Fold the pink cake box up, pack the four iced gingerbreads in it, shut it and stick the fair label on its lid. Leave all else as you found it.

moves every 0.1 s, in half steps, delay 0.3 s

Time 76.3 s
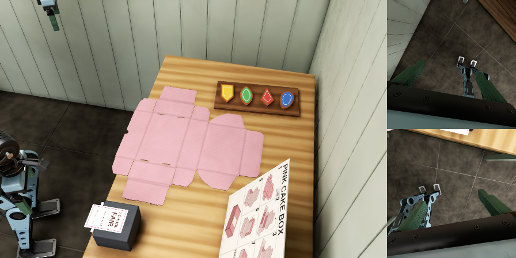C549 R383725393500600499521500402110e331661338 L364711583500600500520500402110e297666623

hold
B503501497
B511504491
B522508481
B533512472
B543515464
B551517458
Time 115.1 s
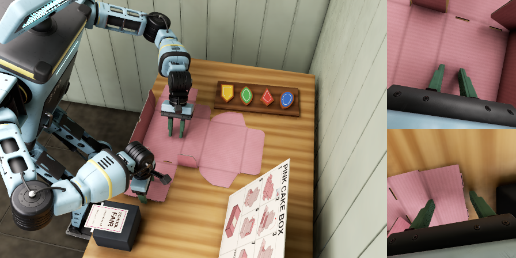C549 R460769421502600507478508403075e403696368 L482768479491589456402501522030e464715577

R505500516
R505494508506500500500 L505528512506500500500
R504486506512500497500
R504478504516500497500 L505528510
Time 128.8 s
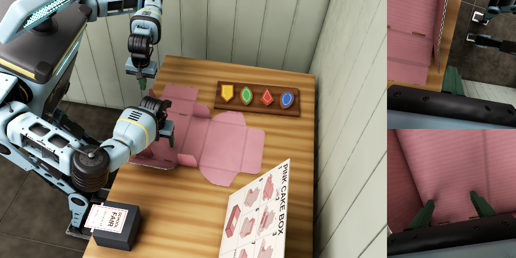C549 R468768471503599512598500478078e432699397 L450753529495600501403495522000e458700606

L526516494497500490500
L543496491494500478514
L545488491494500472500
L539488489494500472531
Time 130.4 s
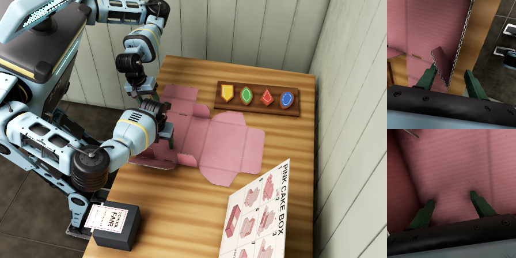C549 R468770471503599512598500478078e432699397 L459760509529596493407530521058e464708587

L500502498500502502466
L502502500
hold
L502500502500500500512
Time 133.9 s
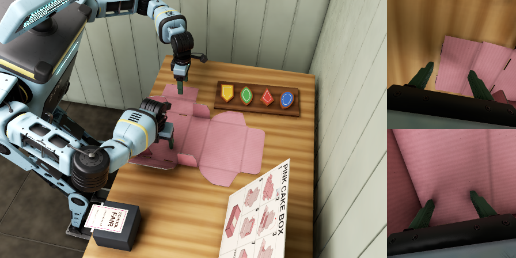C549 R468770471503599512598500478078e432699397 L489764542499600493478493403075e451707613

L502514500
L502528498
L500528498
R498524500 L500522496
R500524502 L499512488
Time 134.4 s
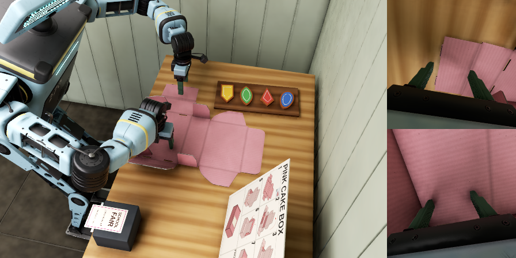C549 R468770471503599512598500478078e432699397 L490766542499600493478493403075e451707613

R500524504 L499506480
L499504480
L499500486496500502500
L501494492492500503500
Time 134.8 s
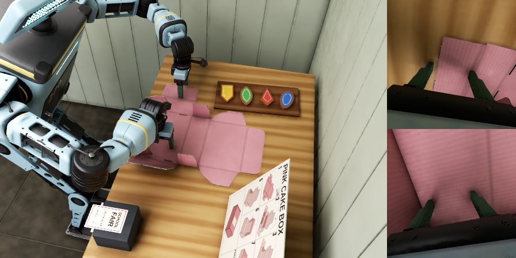C549 R468770471503599512598500478078e432699398 L489770541499600494478494403075e451709612

L502488494488500503500e495490512
R500524504502502500500 L502478494484500503500
L499470492480500503500
L499462490474500506500
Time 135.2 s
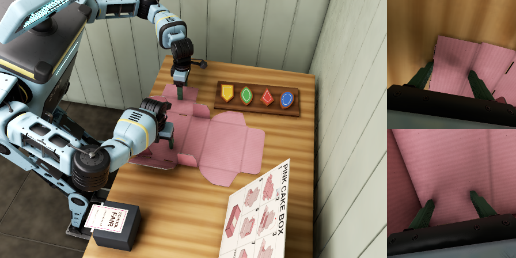C549 R468770471502599511598500478078e432699398 L489769539498600494478493403076e452710611

L499454488469502508500
L499446484467500509500
L499442482466500507500
L496444478470500506500
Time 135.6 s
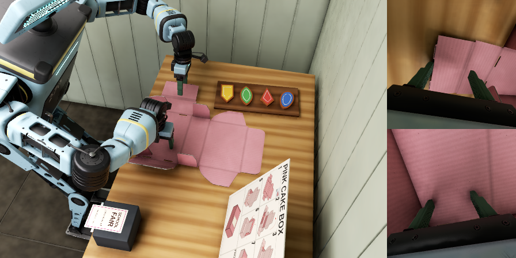C549 R468770471502599511598500478078e432699398 L489763539496598480479480404076e449707615

L496446474474500506500
L496448472478500506500
L496458468482500503500
R500524502 L495492460
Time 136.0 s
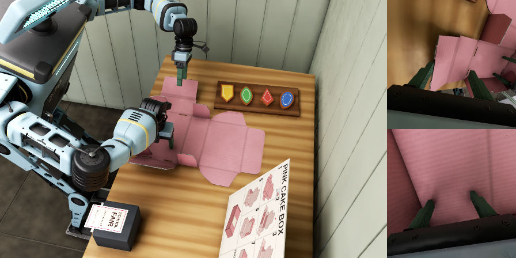C549 R468770471502599511598500478078e432699398 L488752537491592461480460411075e446705620

R498524498 L493524454e516512479
L490532449e522512470
L490518443502500500500
L490496443504500500500
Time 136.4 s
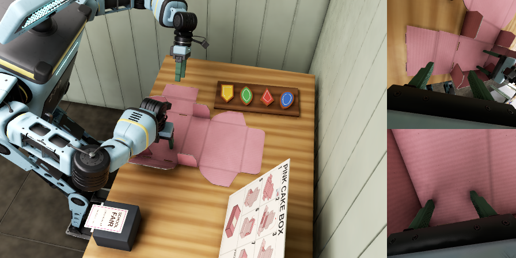C549 R468770471502599511598500478078e432699398 L487743529489585448481447417075e446705619

L490478445506500498500
L490474443506500498500
L489482439508500499500
L489492439508500499500
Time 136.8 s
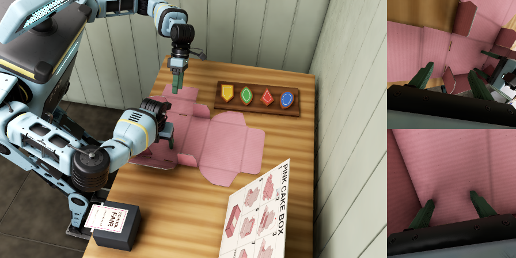C549 R468770471502599512598500478078e432700398 L484747517489586450482449416075e452707612

L492500440508500497500
L492506448
L493508460502500500500e514498469
L496508478
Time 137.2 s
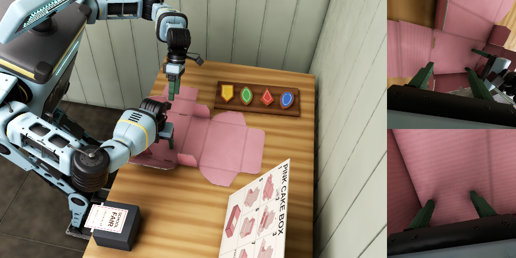C549 R468770471502599512598500478078e432700398 L481742504490589455481454414075e459707601

L501498492
L504470502504500500500
L505440508506500498476
L505430516508500497500
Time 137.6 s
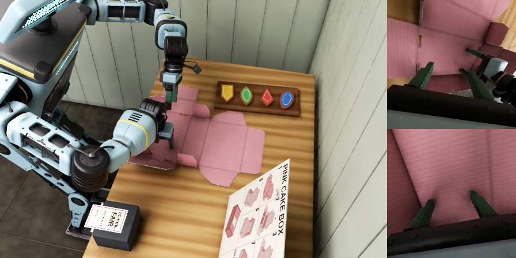C549 R468770471503599512598500478078e432699398 L479743496490590457480456412075e463706593

L505438520508500499500
L505462514
L504488506502500500500
hold
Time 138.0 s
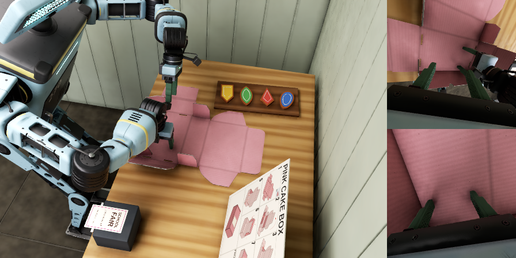C549 R468770471503599512598500478078e432699398 L479733497492592461480460411058e464701592

hold
hold
hold
L507510519504500500524
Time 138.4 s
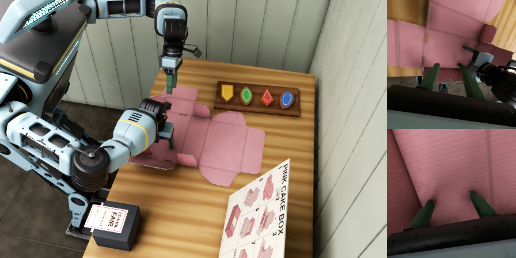C549 R468770471503599512598500478078e432699398 L480727499492593463480462410051e465698592

L511520541508500499500
L515528565512500499500
L518534579516500497500
L521538589518500497500e476494550
L521542591518500497500e474494550
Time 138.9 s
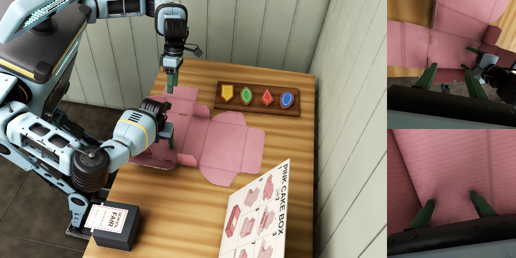C549 R468770471503599512598500478078e432699398 L481729504493594466480465409067e464698595

L520552587518500497500
L518564579516500497500
L519570573516500497500
L517572567516500497500
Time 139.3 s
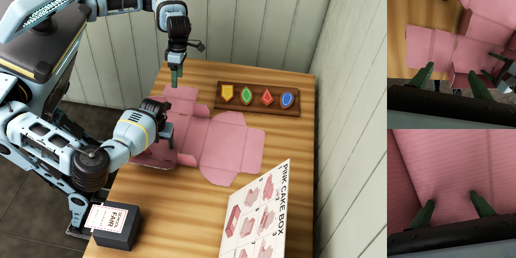C549 R468770471503599512598500478078e432699398 L485737522495597477479477405075e458698606

L512576547510500497500
L508576523506500500500
L503570508
L502556498e498514498
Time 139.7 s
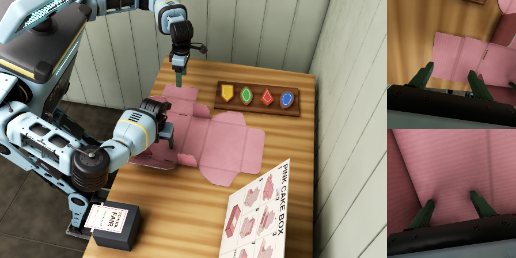C549 R468770471503599512598500478078e432699398 L488752539498599489478489403075e453701613

L502540498
L502526498
L502514498
L502510500
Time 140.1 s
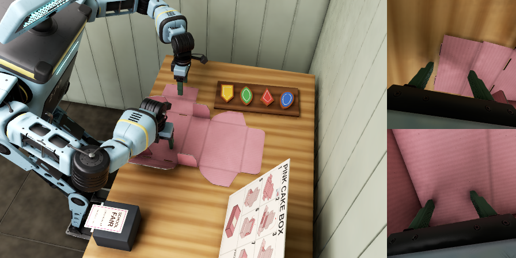C549 R468770471503599512598500478078e432699398 L489767541498600491478491403075e451706613

hold
hold
R500524502 L501508488
R500524504 L500508478
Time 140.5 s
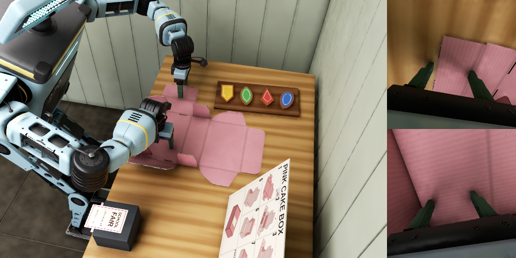C549 R468770471503599512598500478078e432700398 L489769541498600492478492403074e451707613

L498506476496502500500
L499504480
L499498488494502502500
L499490488490500503500
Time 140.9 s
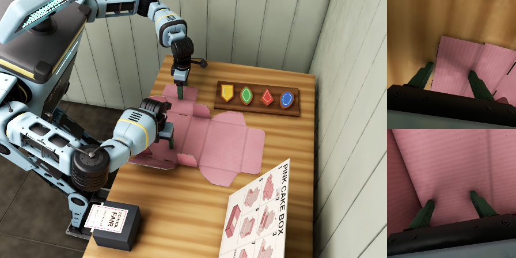C549 R468770471502599511598500478078e432700398 L489769540499600493479493403076e452707611

L501478490484500503500
L499470490478500504500
L499460488472502506500
L499456488471502508500
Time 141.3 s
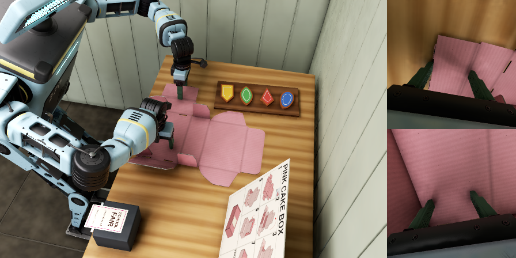C549 R468770471502599511598500478078e432699398 L489768539498600491479490403077e452707611

L499470490478500506500
hold
hold
hold
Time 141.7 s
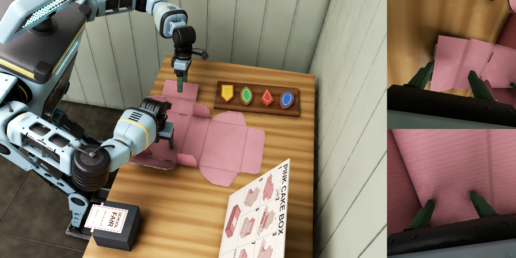C549 R468770471502599511597500478078e432699398 L489760538494596474479473406075e449705617

L499478488484500503500
L499456482472500506500
L498446478470500506500
L496448474472500506500
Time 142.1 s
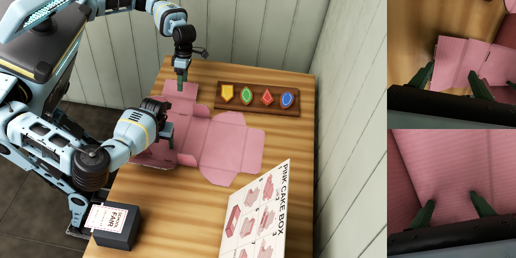C549 R468770471502599511597500478078e432699398 L489759538494596472479472406076e448705618

L496452470478502506500
L495460466482502505500e506492498
L495486460
L493516454
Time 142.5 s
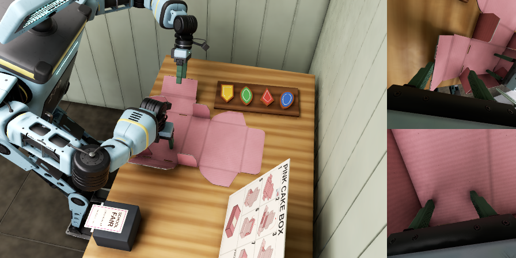C549 R468770471502599511597500478078e432699398 L488747534490588453481452414075e445703621

R500524502 L490526447500500500500
R498524498 L490520443502498500500
L490496447504498500500
L490476447504500498500
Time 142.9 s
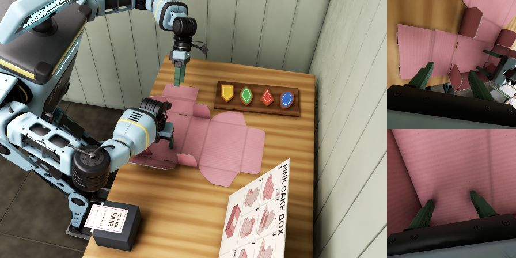C549 R468770471502599511597500478078e432700398 L486746525488585449481447417075e448704618

L490474443506500498500
L489482437508500499500
L489492437510500499500e536490441
L490502441508500497500e530492446
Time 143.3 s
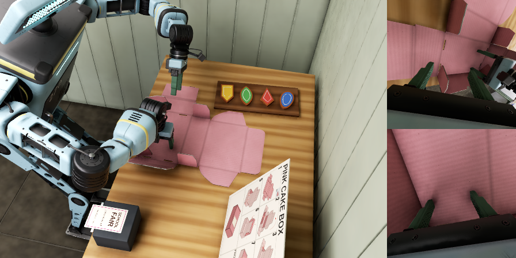C549 R468770471502599512597500478078e432700398 L483745514489586451481449416075e454705610

L492506450
L493508462502500500500
L498506478
L501500490
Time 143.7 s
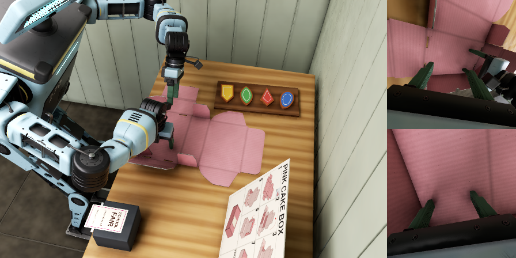C549 R468770471503599512597500478078e432700398 L480743499490590457480456413075e461704598

L502470502502500500500
L505438508506500500476
L507430516510500499500
L507436519510500499500
